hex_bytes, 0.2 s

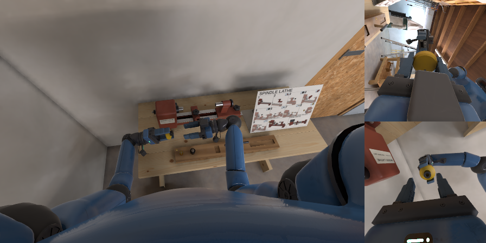R 22 679 338, -96 29 -5, -1 -20 -98, 56. L -63 689 332, 96 -25 7, -25 -97 -2, 57. Base. Camera 1718, 0 86 50, 100 0 0

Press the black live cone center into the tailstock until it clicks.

9DA7917FB8C89077CC67980080080080080080080C800800800
